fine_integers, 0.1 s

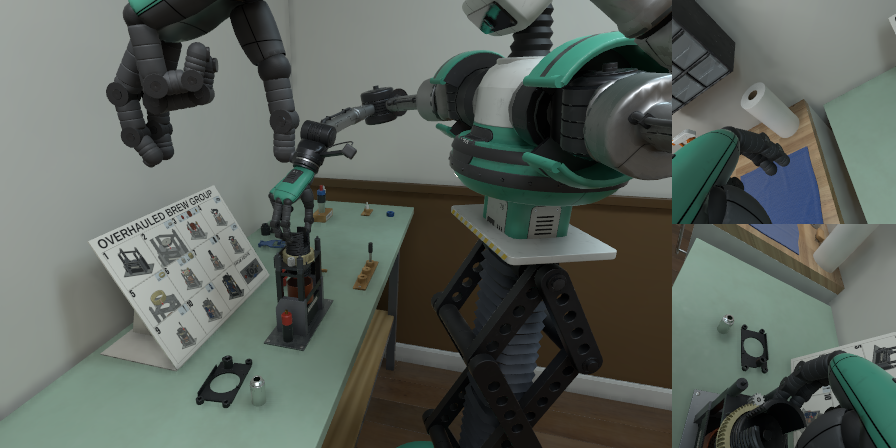R 416 -112 229, -3 -1 -100, 70 71 -3, 46, tips 17 15 125, 24 76 125, 7 77 125, -10 43 56, -22 42 51. L 457 416 504, 0 -1 -100, -98 18 0, 80, tips 15 1 124, 24 -94 126, 7 -95 126, -10 -40 66, -22 -39 59. Base. Camera 397 722 551, -8 -94 -35, -100 9 -2
41557,-11161,22936,-11803,-28911,353,4583,1712,1548,12467,2393,7591,12507,670,7671,12496,-1048,4293,5575,-2211,4232,5091,45716,41623,50442,20129,-24060,54,8049,1486,97,12439,2415,-9445,12564,661,-9460,12576,-983,-4045,6571,-2164,-3936,5907,0,0,0

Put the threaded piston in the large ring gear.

41948,-11461,22709,-17562,-25830,396,3100,1650,3878,12036,2292,6543,12329,569,6679,12296,-1069,4319,5542,-2157,4183,5121,45859,41577,50410,20126,-24058,35,8061,1496,119,12431,2412,-9460,12562,657,-9475,12576,-986,-4082,6562,-2146,-3937,5913,0,3,0
